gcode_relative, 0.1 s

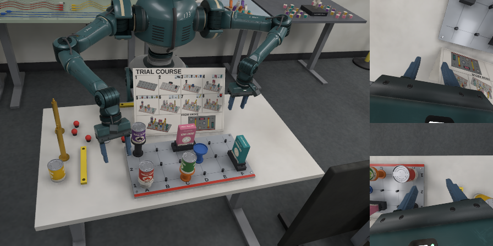R 624 -308 159, 34 9 -94, 23 -97 0, 72. L 402 254 140, -1 0 -100, 1 -100 0, 52. Base. Camera 1332 -382 934, -70 30 -65, 29 95 12

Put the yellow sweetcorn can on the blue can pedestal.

T1 G91 G1 X-7.3 Y-20.5 Z-3.1 A-0.5 B1.1 C-1.2 S71.7
